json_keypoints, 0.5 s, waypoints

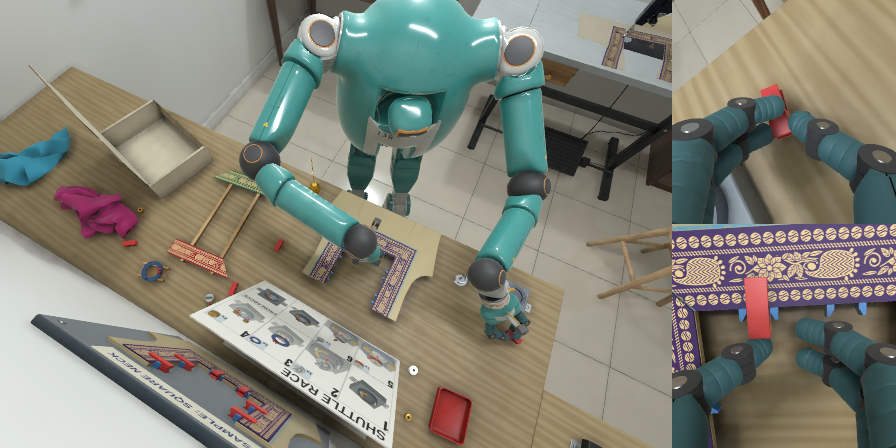R 453 -83 34, -24 11 -96, 40 92 0, 15, tips 0 -17 145, 12 16 147, -12 16 146. L 646 288 48, 41 53 -74, 48 -82 -31, 5, tips 0 12 145, 12 -8 145, -12 -14 147. Base. Camera 742 -144 858, -41 -3 -91, -7 100 0
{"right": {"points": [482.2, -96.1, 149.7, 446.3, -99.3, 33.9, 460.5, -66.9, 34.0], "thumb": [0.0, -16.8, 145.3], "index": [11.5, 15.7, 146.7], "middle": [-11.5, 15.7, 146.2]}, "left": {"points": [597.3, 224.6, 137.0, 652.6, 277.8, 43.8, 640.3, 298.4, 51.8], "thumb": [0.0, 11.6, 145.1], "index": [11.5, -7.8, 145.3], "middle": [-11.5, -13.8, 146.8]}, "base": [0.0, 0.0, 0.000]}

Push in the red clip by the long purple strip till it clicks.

{"right": {"points": [472.2, -91.0, 149.6, 435.7, -94.5, 33.9, 450.3, -61.2, 34.0], "thumb": [0.0, -17.4, 145.4], "index": [11.5, 16.0, 146.5], "middle": [-11.5, 16.1, 146.3]}, "left": {"points": [597.2, 224.3, 136.5, 651.1, 279.8, 44.2, 641.2, 296.1, 50.5], "thumb": [0.0, 9.2, 144.0], "index": [11.5, -8.3, 145.6], "middle": [-11.5, -9.3, 145.0]}, "base": [0.0, -0.1, -0.001]}
